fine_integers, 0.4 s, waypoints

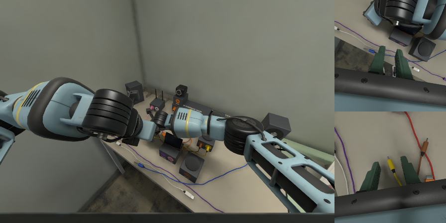R 555 118 61, 39 42 -82, 73 -69 0, 42. L 362 74 273, 46 -15 -88, -30 -95 1, 21. Base. Head 0 40. Camera 113 0 591, 76 0 -64, 0 -100 0
55477,11769,6123,-25615,-11029,-8049,4191,36207,7355,27323,29294,-4418,7517,2124,0,0,0,10,7005

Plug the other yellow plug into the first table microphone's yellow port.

55471,11863,4960,-24975,-11998,-7849,2154,36212,7352,27297,29295,-4418,7509,2124,-1,-5,6,17,7005
